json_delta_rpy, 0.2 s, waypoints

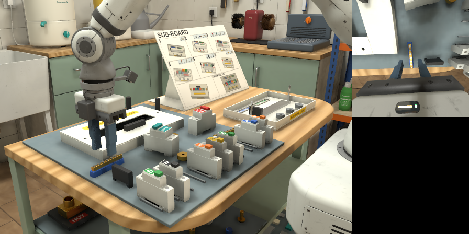R 549 275 66, 0 0 -100, -100 -5 0, 39. Base. Camera -10 674 373, 62 -71 -34, -76 -65 -1

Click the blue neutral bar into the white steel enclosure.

{"arm": {"position": {"x": 0.0, "y": -0.5, "z": -2.0}, "rotation": {"roll": -0.1, "pitch": -0.2, "yaw": -0.2}}, "base": {"forward": 0.0, "left": -0.1, "turn_left": 0.0}}
